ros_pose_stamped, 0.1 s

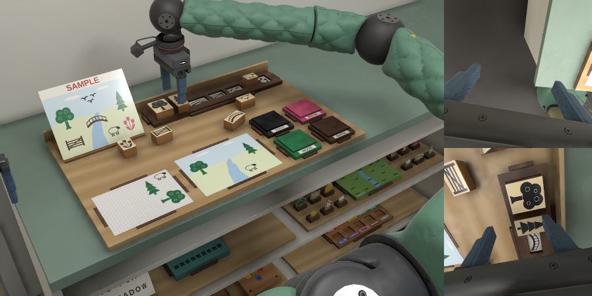R 862 170 93, 0 0 -100, 99 14 0, 72. L 552 646 149, 0 0 -100, 0 -100 0, 110. Base. Camera -177 513 719, 73 -34 -60, -42 -91 -1
right_pose: {position: {x: 0.8624, y: 0.1700, z: 0.0925}, orientation: {x: 0.655, y: 0.756, z: 0.002, w: 0.001}}
right_gripper: {position: 0.0718}
left_pose: {position: {x: 0.5524, y: 0.6464, z: 0.1492}, orientation: {x: 1.000, y: 0.001, z: -0.001, w: 0.000}}
left_gripper: {position: 0.1100}
base: {forward: 0.0000, left: 0.0000, turn_left: 0.000}

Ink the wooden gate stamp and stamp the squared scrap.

right_pose: {position: {x: 0.8213, y: 0.2029, z: 0.0927}, orientation: {x: 0.643, y: 0.766, z: 0.001, w: 0.001}}
left_pose: {position: {x: 0.5528, y: 0.6466, z: 0.1491}, orientation: {x: 1.000, y: 0.001, z: -0.001, w: 0.000}}
base: {forward: 0.0000, left: -0.0001, turn_left: 0.000}
